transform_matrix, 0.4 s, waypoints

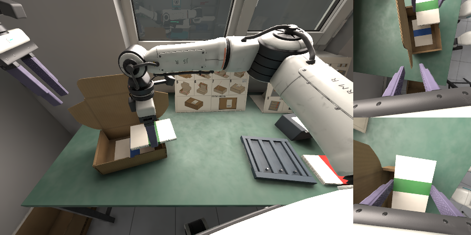R 458 -12 846, -1 -1 -100, -100 0 1, 107. L 557 249 991, 2 -17 -98, -100 -1 -2, 45. Base. Head -16 44. Camera 149 -22 1206, 69 -20 -69, -27 -96 0
right matrix: -0.001 -1.000 -0.005 0.458 -1.000 0.001 -0.010 -0.012 0.010 0.005 -1.000 0.846; gripper: 0.107
left matrix: 0.006 -1.000 0.018 0.557 -0.985 -0.009 -0.172 0.249 0.172 -0.017 -0.985 0.991; gripper: 0.045
base: 0.000 0.000 0.000
head: -0.277 0.768

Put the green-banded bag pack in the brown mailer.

right matrix: 0.007 -1.000 0.000 0.474 -1.000 -0.007 0.001 0.076 -0.001 0.000 -1.000 0.844; gripper: 0.098
left matrix: 0.006 -1.000 0.018 0.557 -0.985 -0.009 -0.173 0.248 0.173 -0.017 -0.985 0.991
head: -0.274 0.768
